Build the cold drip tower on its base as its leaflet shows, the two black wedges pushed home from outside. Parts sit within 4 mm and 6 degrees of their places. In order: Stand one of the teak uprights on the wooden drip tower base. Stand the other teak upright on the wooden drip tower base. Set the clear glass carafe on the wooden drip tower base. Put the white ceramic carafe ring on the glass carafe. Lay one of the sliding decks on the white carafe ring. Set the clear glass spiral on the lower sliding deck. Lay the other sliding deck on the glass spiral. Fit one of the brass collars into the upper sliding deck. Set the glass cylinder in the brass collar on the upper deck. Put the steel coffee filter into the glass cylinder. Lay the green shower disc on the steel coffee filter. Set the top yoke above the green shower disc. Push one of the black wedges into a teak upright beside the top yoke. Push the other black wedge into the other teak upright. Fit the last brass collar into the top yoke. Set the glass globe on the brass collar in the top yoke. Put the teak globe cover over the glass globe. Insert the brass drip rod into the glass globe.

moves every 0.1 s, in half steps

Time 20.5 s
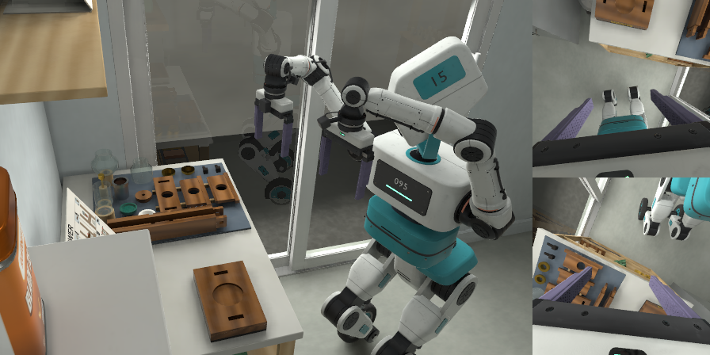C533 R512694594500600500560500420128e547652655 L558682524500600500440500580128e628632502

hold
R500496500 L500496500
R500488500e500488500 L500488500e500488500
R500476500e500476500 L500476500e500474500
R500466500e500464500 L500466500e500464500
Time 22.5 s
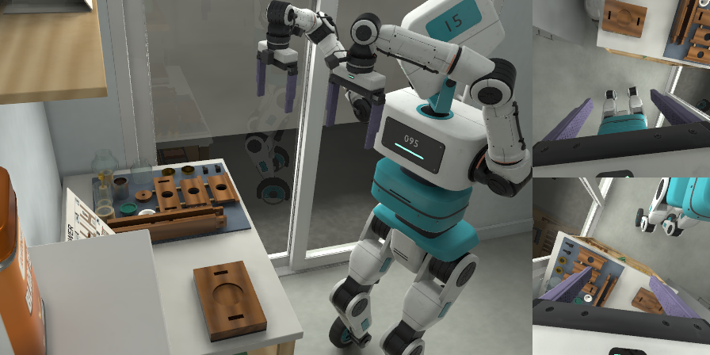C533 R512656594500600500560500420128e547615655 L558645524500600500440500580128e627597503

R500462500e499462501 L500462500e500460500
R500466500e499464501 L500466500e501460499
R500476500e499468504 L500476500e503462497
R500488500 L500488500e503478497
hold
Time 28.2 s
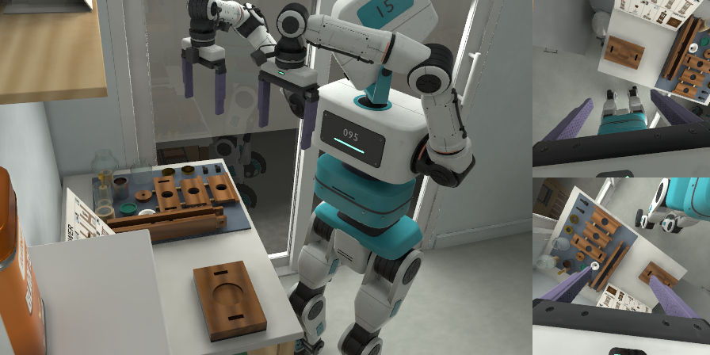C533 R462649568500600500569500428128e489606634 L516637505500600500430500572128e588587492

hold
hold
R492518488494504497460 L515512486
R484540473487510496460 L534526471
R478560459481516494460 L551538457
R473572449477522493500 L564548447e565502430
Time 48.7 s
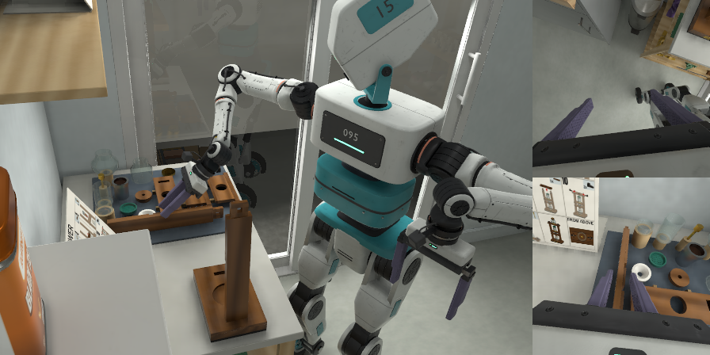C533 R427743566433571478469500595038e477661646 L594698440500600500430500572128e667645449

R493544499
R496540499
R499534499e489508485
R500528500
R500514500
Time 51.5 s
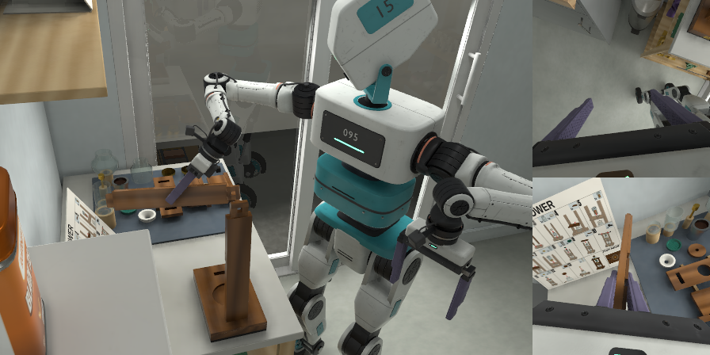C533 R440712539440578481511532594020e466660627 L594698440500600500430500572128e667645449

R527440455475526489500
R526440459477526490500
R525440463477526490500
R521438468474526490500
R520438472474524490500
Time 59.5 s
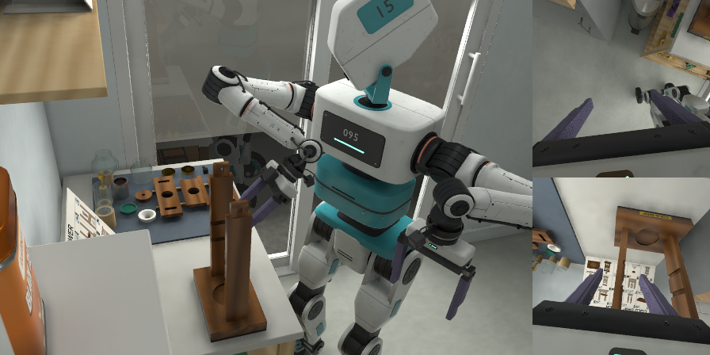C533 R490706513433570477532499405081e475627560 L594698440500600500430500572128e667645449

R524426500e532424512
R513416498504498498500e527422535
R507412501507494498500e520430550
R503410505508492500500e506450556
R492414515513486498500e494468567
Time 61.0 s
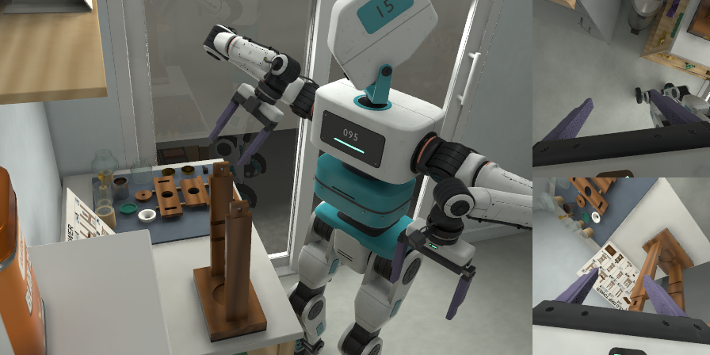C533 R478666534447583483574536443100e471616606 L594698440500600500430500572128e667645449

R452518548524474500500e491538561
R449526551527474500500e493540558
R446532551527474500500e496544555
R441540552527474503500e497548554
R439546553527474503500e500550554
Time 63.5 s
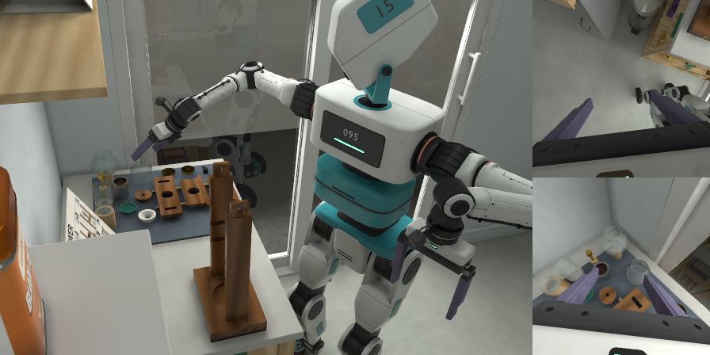C533 R402722622436574520544513589100e496661663 L594698440500600500430500572128e667645449

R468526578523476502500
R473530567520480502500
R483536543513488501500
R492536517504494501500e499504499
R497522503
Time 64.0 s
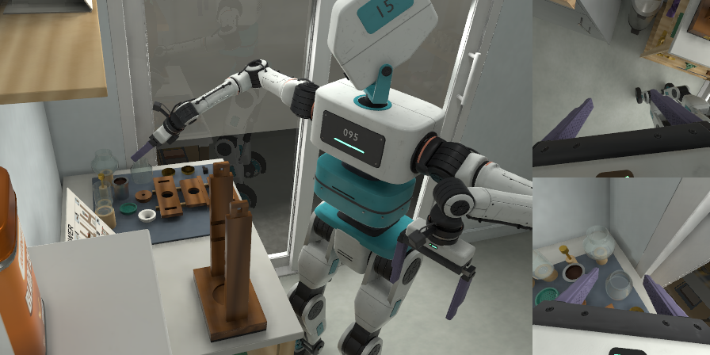C533 R396731636433571521529500596100e499661665 L594698440500600500430500572128e667645449

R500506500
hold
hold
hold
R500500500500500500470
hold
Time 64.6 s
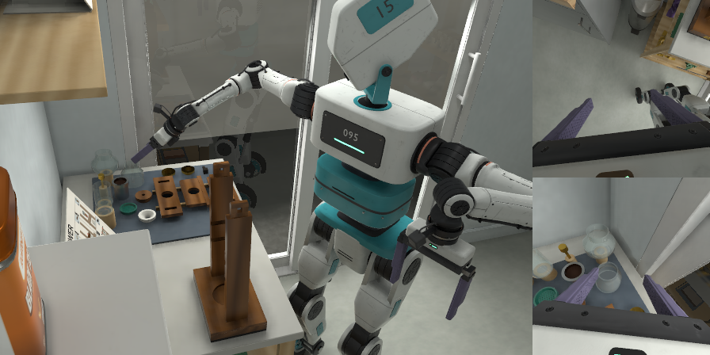C533 R396732636432571521529500596100e499661665 L594698440500600500430500572128e667645449

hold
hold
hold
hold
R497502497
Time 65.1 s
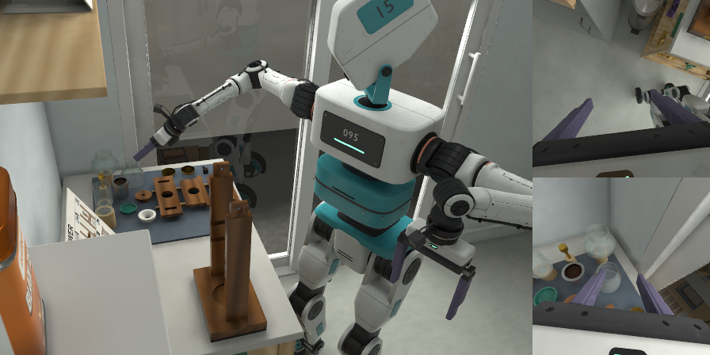C533 R396732636432571521529500596070e499661665 L594698440500600500430500572128e667645449

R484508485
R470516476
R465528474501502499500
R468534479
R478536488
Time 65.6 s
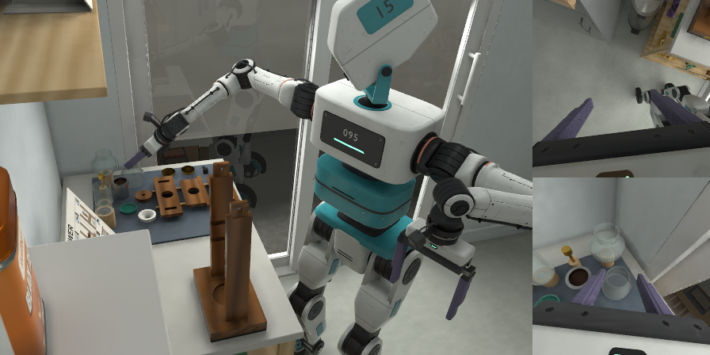C533 R388737631433571522530499595070e489659658 L594698440500600500430500572128e667645449

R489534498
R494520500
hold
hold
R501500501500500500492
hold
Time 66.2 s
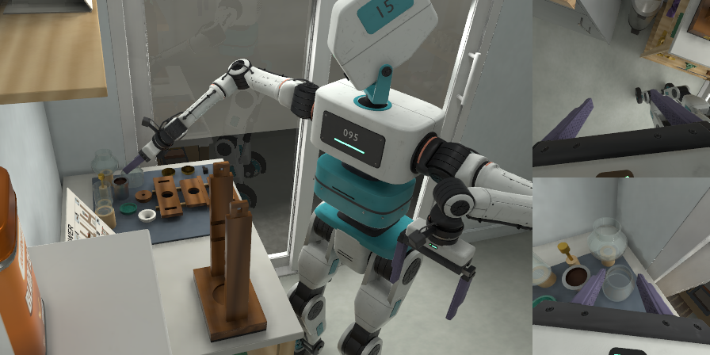C533 R387742631433571522530499595070e486658655 L594698440500600500430500572128e667645449

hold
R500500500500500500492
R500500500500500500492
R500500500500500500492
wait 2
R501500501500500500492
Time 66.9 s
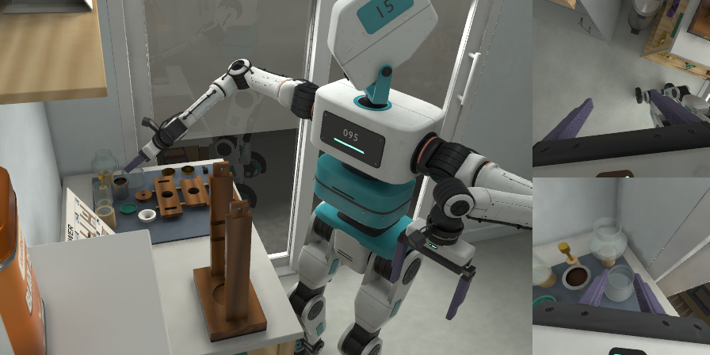C533 R387742631433571521530500595056e486658655 L594698440500600500430500572128e667645449

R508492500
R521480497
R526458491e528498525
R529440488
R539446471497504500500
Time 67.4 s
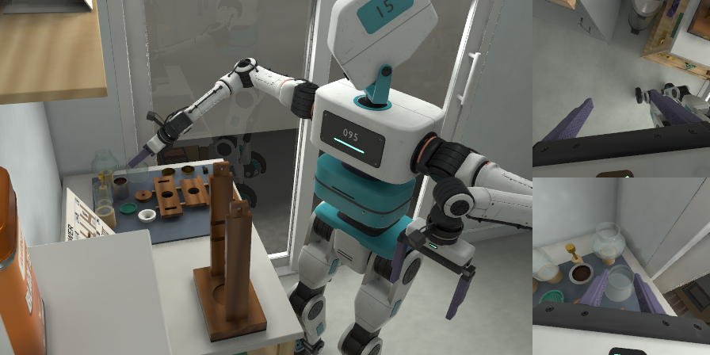C533 R392734630433571521530500595055e491658660 L594698440500600500430500572128e667645449

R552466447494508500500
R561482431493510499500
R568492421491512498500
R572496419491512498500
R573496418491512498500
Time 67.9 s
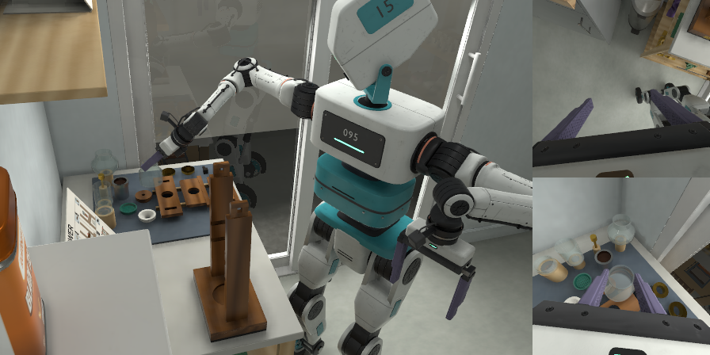C533 R408729614435573523538505592055e489657658 L594698440500600500430500572128e667645449

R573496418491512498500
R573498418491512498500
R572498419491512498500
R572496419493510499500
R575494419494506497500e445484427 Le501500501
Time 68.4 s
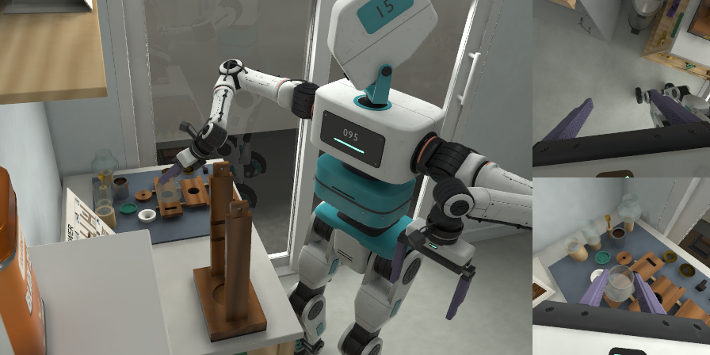C533 R429728590439576524548512587055e477656646 L594698440500600500430500572128e667645449

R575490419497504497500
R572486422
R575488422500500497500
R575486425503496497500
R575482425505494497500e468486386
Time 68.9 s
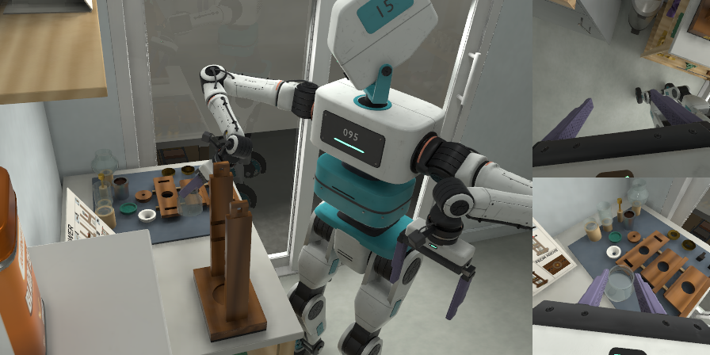C533 R448725570441577524550512586055e463652619 L594698440500600500430500572128e667645449

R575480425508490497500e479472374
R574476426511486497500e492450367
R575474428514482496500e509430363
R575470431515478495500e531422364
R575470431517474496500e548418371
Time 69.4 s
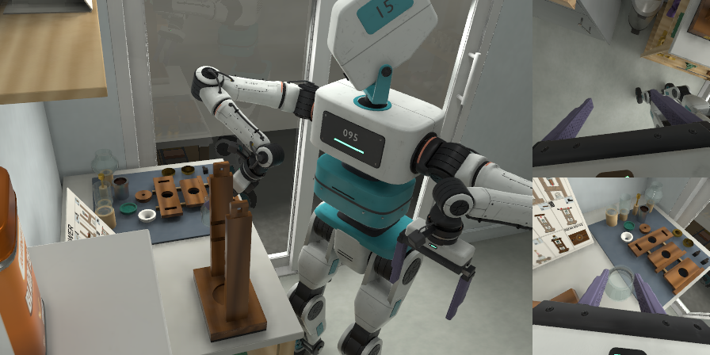C533 R469719550440576524538501593055e463638582 L594698440500600500430500572128e667645449

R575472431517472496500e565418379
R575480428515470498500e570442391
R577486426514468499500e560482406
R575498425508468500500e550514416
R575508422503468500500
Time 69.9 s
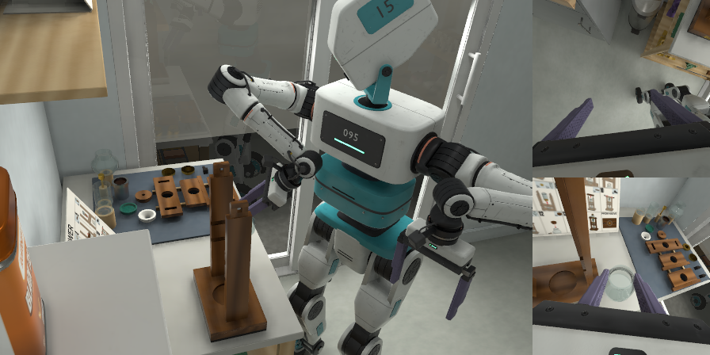C533 R492713528434574516508485599055e480628553 L594698440500600500430500572128e667645449

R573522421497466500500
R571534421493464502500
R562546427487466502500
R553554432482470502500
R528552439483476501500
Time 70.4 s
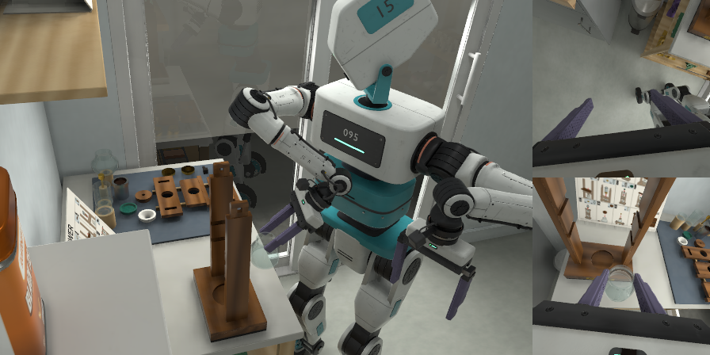C533 R510723508431572490478493597055e496636535 L594698440500600500430500572128e667645449

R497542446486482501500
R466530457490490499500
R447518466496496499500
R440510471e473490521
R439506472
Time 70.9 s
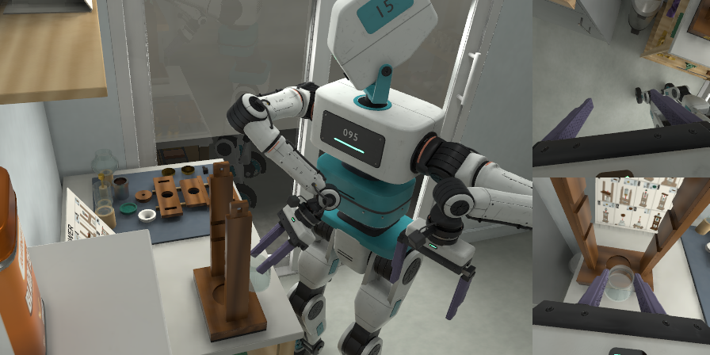C533 R501731496433571479469500595055e493638537 L594698440500600500430500572128e667645449

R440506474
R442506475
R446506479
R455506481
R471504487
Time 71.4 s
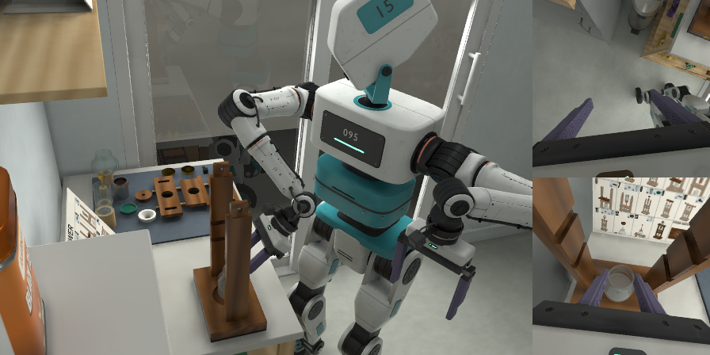C533 R487733490433571479469500595055e487638542 L594698440500600500430500572128e667645449

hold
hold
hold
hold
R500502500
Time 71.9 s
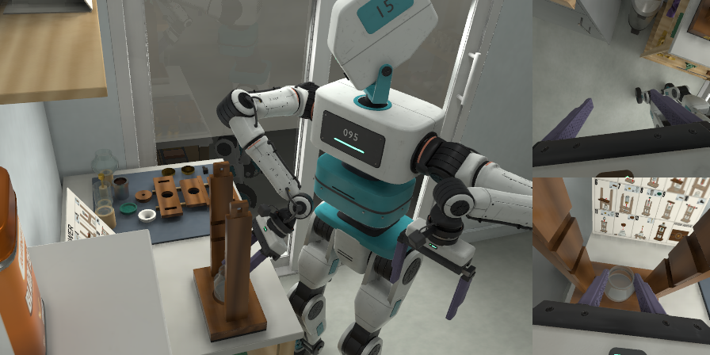C533 R485733489433571478469500595055e486638542 L594698440500600500430500572128e667645449

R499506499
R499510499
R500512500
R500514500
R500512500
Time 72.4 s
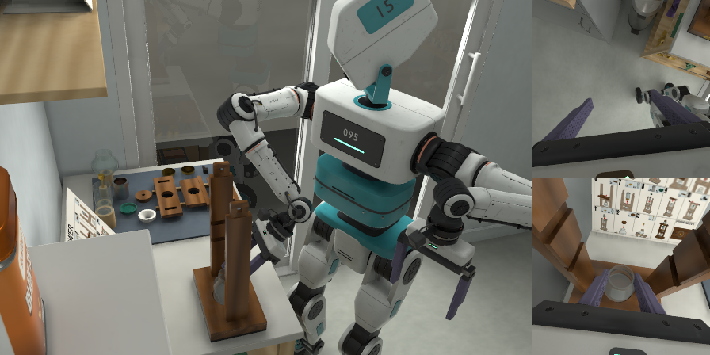C533 R485736489433571478469500595055e486641541 L594698440500600500430500572128e667645449

R500506500
hold
hold
R500502500500500500515
hold
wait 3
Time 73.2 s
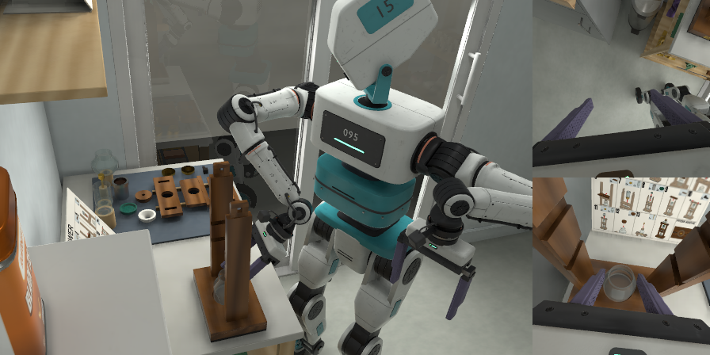C533 R484737489432571479469499595070e487641541 L594698440500600500430500572128e667645449

hold
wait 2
R506478503
R516460506
R533464511
R548480519501500499500e518484489
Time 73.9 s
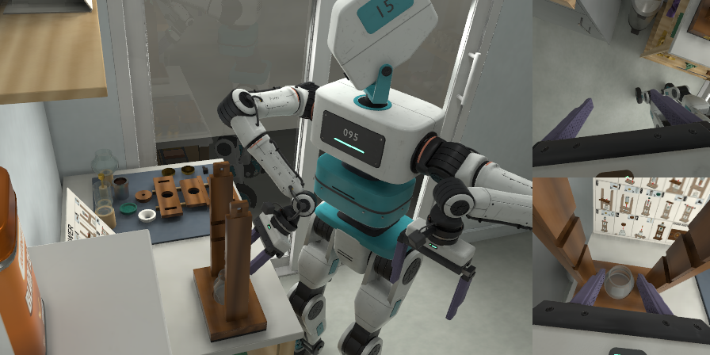C533 R487732490433571478469500595070e487638541 L594698440500600500430500572128e667645449

R555500541504506493500e514494491
R552518565506510487500
R535532584512514481500
R515540597514516478500
R497542602516518476500
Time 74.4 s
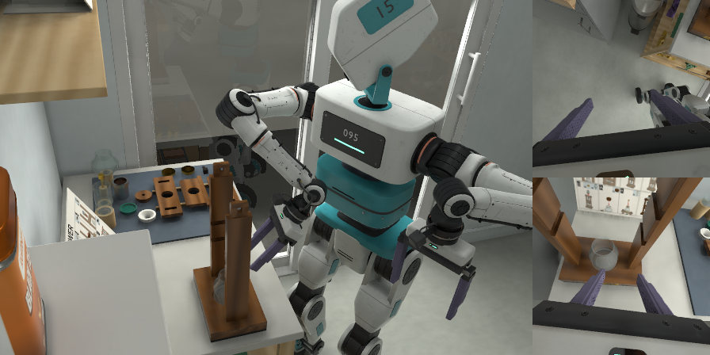C533 R499736509441580490478496597070e484639544 L594698440500600500430500572128e667645449

R480538603514516478500
R464532597510514482500
R450524589506510487500e448494582
R434514577504508493500e445498598
R423506568e439524625
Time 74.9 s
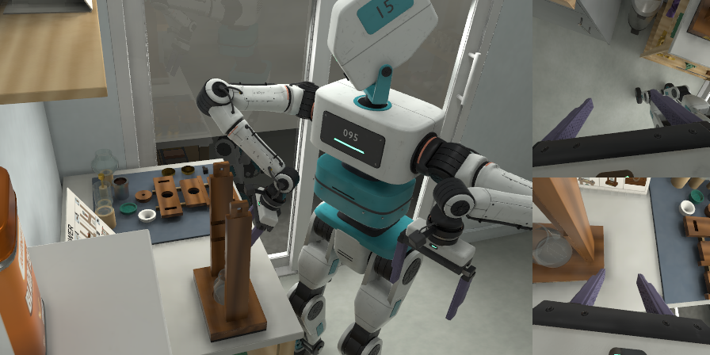C533 R490744532453588502488491599070e468641566 L594698440500600500430500572128e667645449

R414502560499502501500e447540643
R408498555497500503500e466542649
R407494551497498506500e483540648
R407492551496498507500e500540647
R405492552496500507500e513528635
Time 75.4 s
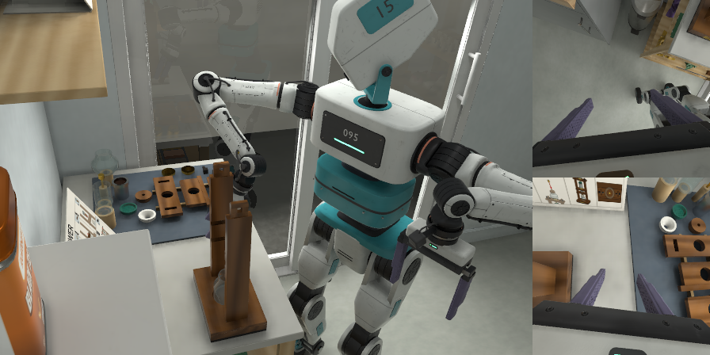C533 R463743549452587500488493599070e461652607 L594698440500600500430500572128e667645449

R405494552495500506500e526514617
R407494551495500506500e532512606
R407494551496500507500e535512593
R407494551496498507500
R406492548495498506500
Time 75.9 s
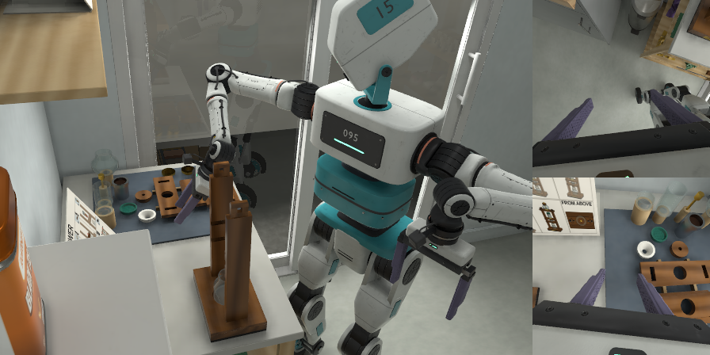C533 R437742564447585496488496599070e470655635 L594698440500600500430500572128e667645449

R408492549495500506500
R411496549496500504500
R420502544496498504500
R434510535496498504500
R459524522
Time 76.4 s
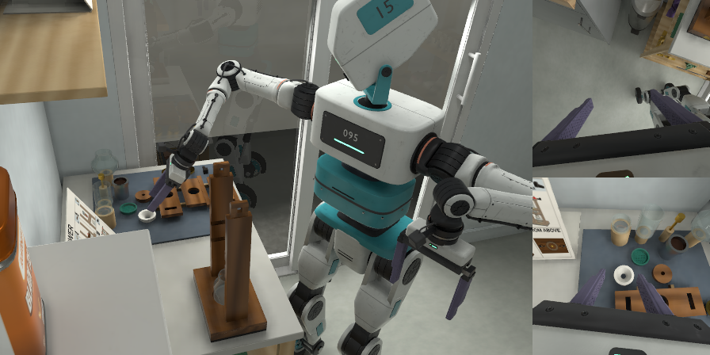C533 R415742576444583492486500599070e477656646 L594698440500600500430500572128e667645449

R481530510
R496520502
R500506500
hold
hold
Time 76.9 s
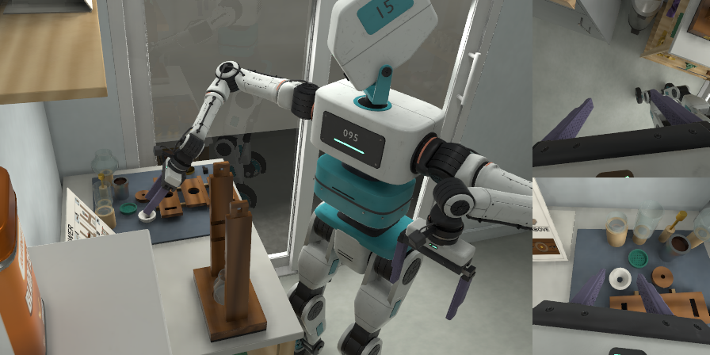C533 R412746577444582492486500599070e476657644 L594698440500600500430500572128e667645449

R497514500
R496526499500500503500
R493532499
R493534499
R493530499
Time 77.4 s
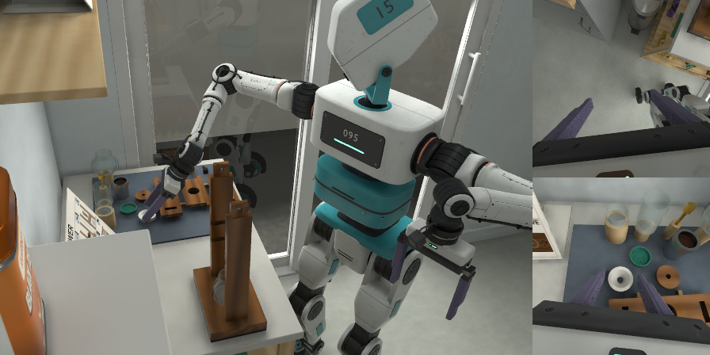C533 R411754577443582492486500599070e473657641 L594698440500600500430500572128e667645449

R494524500
R497512500
hold
R500500500
hold
R500500500500502500460
R500500500500502500460
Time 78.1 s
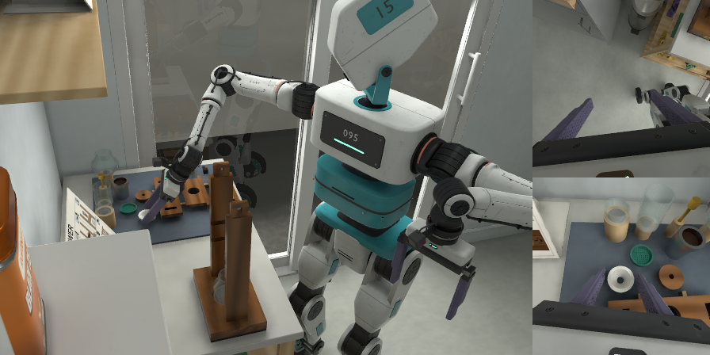C533 R410756577442581493487500599070e472658639 L594698440500600500430500572128e667645449

R500500500500500500460
R500500500500500500460
R500500500500500500490
R500500500500500500490
R500496500500500500490
R500476500
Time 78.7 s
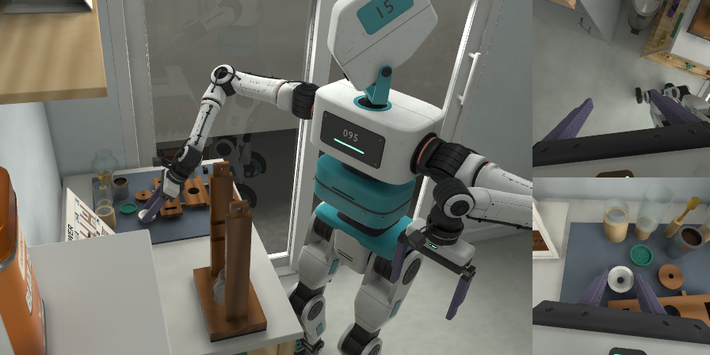C533 R410755577443582493487500599056e472658639 L594698440500600500430500572128e667645449

R503454497
R516444491
R537446479501502499500
R562464467501504499500
R582484456501506499500
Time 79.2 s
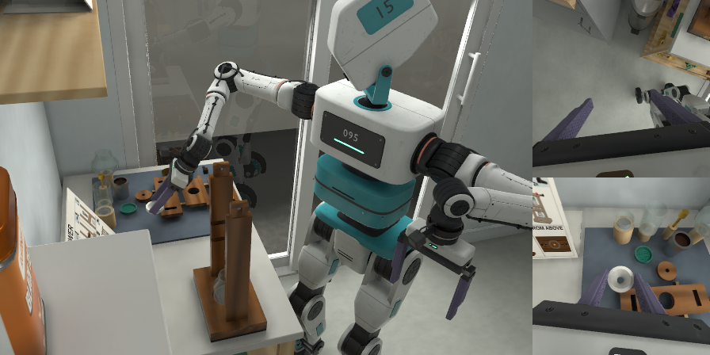C533 R420743571443582494489500599056e475657643 L594698440500600500430500572128e667645449

R592494448504506498500
R596496446503506497500
R598496448503506497500
R598496448503506497500e463500416
R598498448503506497500e463500406
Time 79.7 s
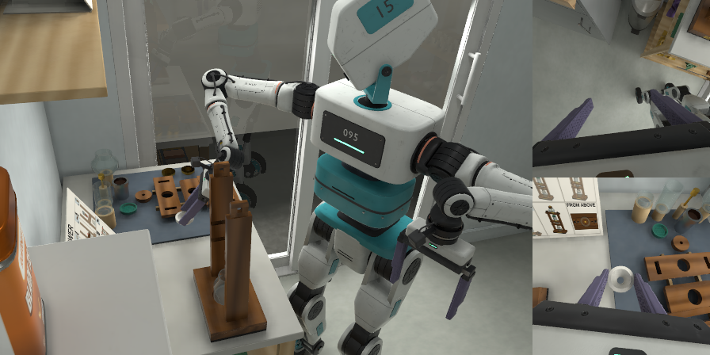C533 R447741557444583499495497600056e466657626 L594698440500600500430500572128e667645449

R596496446501506499500e470510395
R598496448503506497500e477514388
R598496448503506497500e485516382
R596496446503506497500e496522378
R595496445501506499500e508522373
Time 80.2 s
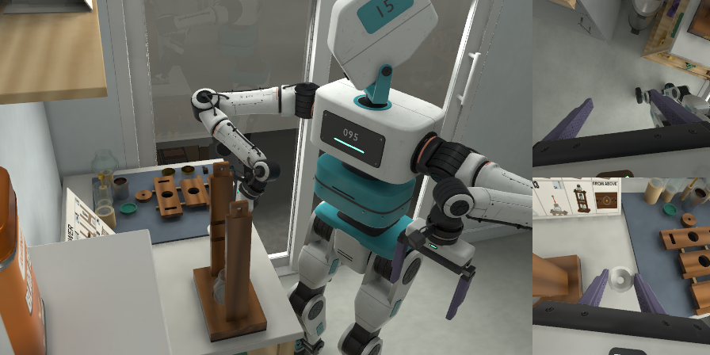C533 R474740542446584504501495600056e461661595 L594698440500600500430500572128e667645449

R593494441501504499500e519496364
R590490435e532472362
R581486427500496497500e545454371
R575484419499492499500e552452385
R563478411497486500500e554454406
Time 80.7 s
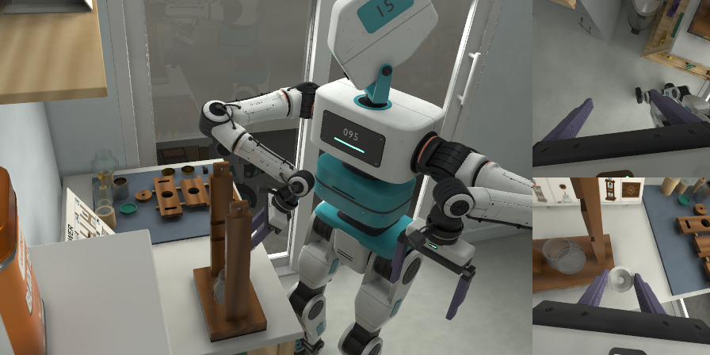C533 R495737525446584504499495600056e471655558 L594698440500600500430500572128e667645449

R550472402497480500500e551464428
R528468396496474502500e534476456
R508466395493470502500e523478475 Le500504500
R479474406492472503500e507478495
R453482423495478503500
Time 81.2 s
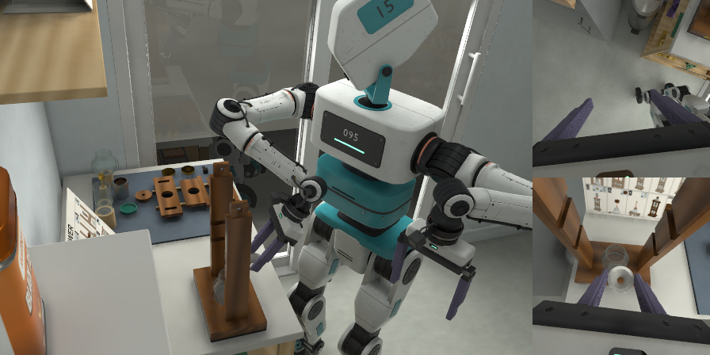C533 R499729496445582487475499597056e480647546 L594698440500600500430500572128e667646449

R437490447496486502500
R434500468e476504530
R441504482e478510528
R454504488e483506522
R474500493e492506509
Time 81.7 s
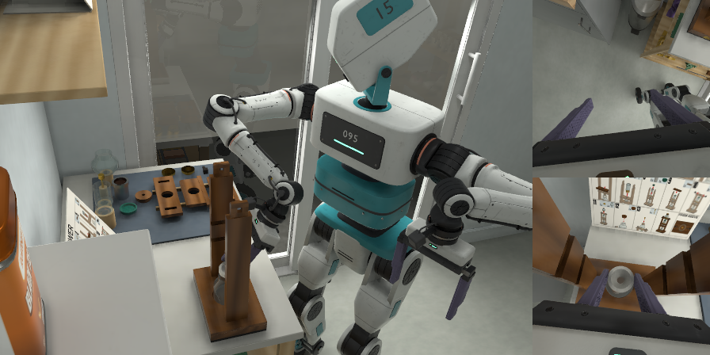C533 R484729488445582483471500596056e475647553 L594698440500600500430500572128e667646449

Re496500504
hold
hold
R503502503
R504508504
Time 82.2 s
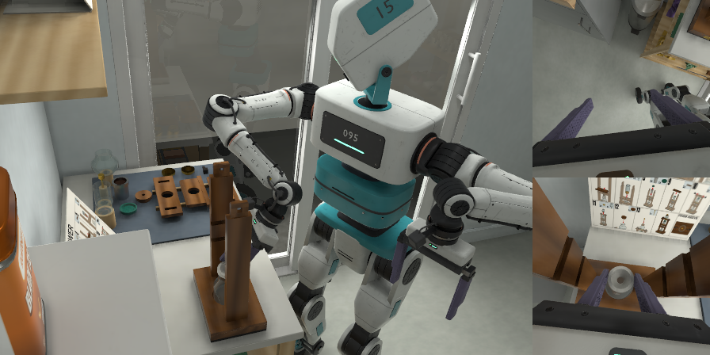C533 R484730489445582483471500596056e475647553 L594698440500600500430500572128e667646449

R503512503
R501514501
R500514500
R500512500
R500508500
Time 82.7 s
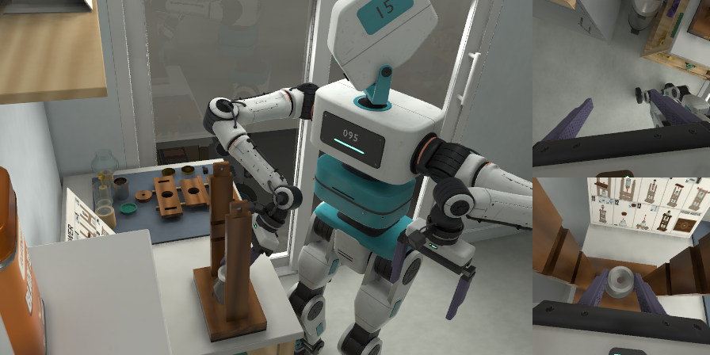C533 R484733489445582483471500596056e475649552 L594698440500600500430500572128e667646449

hold
hold
R500500500500498500516
hold
hold
hold
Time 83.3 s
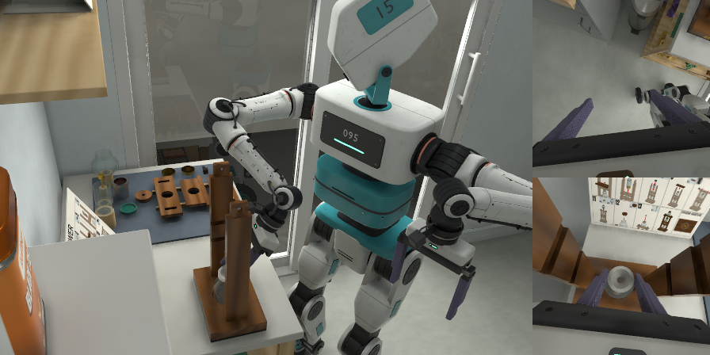C533 R484733489445582483470500595069e475650553 L594698440500600500430500572128e667646449

hold
hold
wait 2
R506480503500500500520
R514462505
R533462511
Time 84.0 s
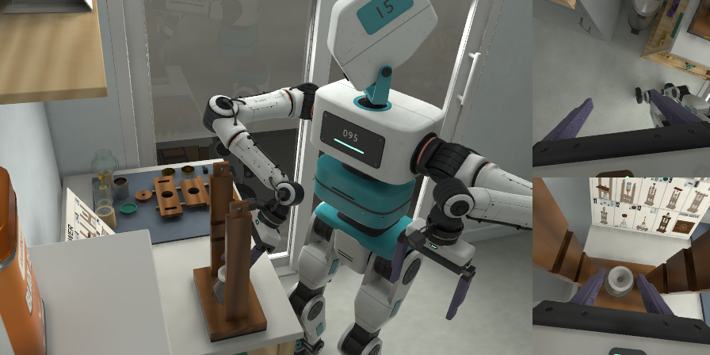C533 R485729489445582483470500595072e475647553 L594698440500600500430500572128e667646449

R553474518501502499500
R568490532503504497500
R571502547503508497500
R555512571505514491500
R535520587508522485500
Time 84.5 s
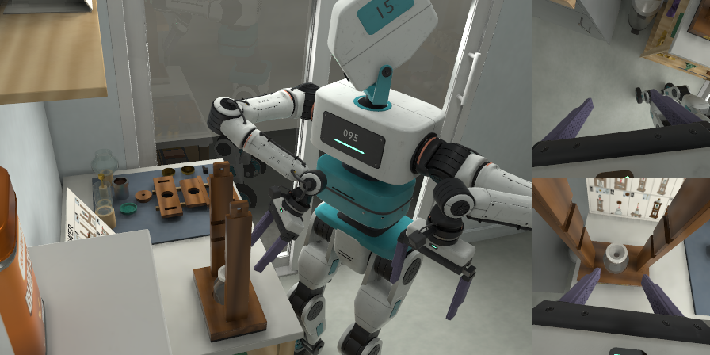C533 R502727500448584487476499597092e478648549 L594698440500600500430500572128e667646449

R506526599508528483500
R483528603509532481500e458516562
R470522602508534483500e455510578
R463518598506534484500e453506592
R456512595505534486500
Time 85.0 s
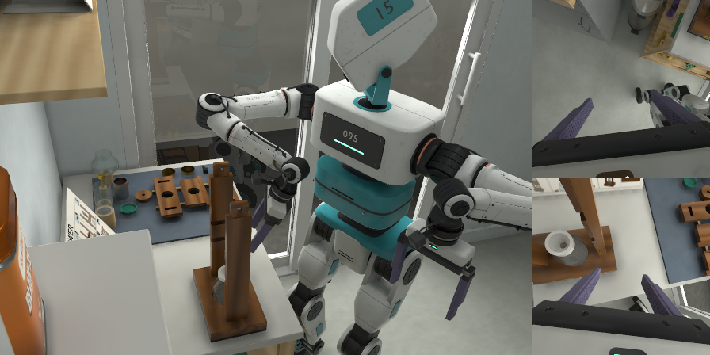C533 R499733525459591504501496600092e466652568 L594698440500600500430500572128e667646449

R450506595504536487500
R446502591501536490500
R440496586500536492500
R435494582500536494500
R434492580498538496500
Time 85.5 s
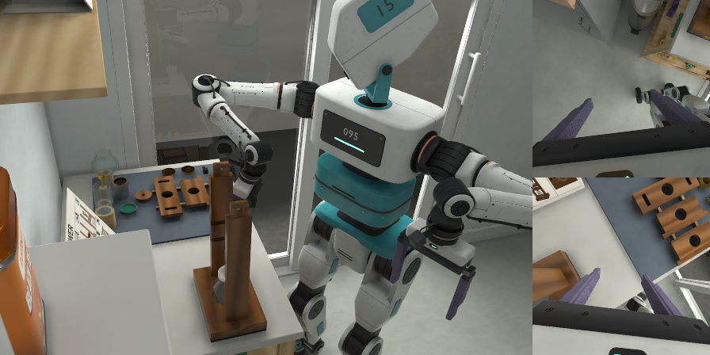C533 R484733550474595516534494594092e460652603 L594698440500600500430500572128e667645449

R438492581498538496500
R445494582496536496500
R452496583496536496500
R461500586496536496500
R471504587493536496500
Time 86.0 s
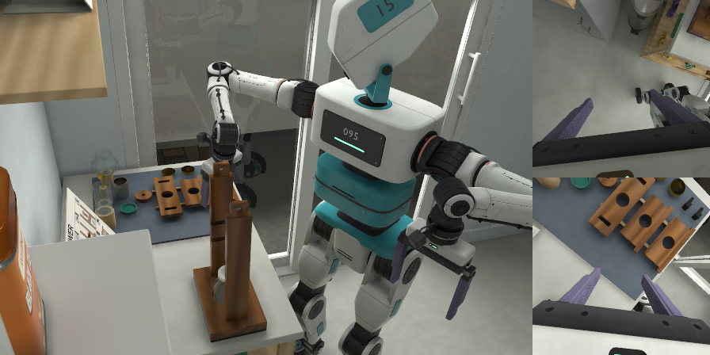C533 R468732575486597519567495574092e470653636 L594698440500600500430500572128e667645449

R480506589491536498500
R490510593491536498500e583518596
R501514595490534496500e596522591
R511518596490534496500e610524587
R520522595489534498500
